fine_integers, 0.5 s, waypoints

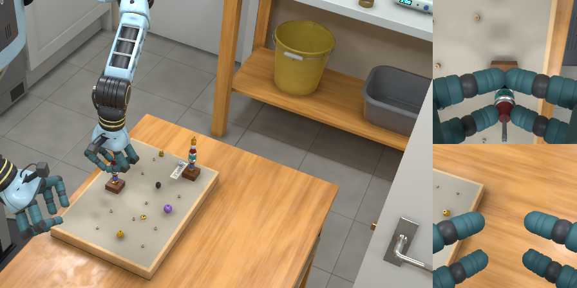R 521 -303 1121, 66 24 -71, 34 -94 0, 27, tips 19 -22 109, 19 22 109, -19 22 109, -19 -22 109. L 453 -28 992, 0 -11 -99, -100 -1 0, 0, tips 19 7 108, 19 -7 108, -19 -12 109, -19 12 109. Base. Camera 1072 -954 2086, -27 70 -67, 90 42 8
52094,-30326,112119,-27452,-4840,-11343,2746,1858,-2201,10905,1857,2165,10896,-1857,2240,10891,-1857,-2196,10868,45317,-2777,99192,21718,-21600,1113,0,1857,659,10826,1857,-708,10813,-1857,-1223,10923,-1857,1210,10925,0,0,0

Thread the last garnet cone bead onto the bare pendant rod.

52091,-30342,112122,-27458,-4924,-11323,2766,1858,-2177,10875,1857,2181,10898,-1857,2209,10881,-1857,-2203,10859,45342,-2837,99135,21684,-21724,1215,2224,1857,1909,10928,1857,-1954,10915,-1857,-1931,10921,-1857,2021,10922,4,7,3
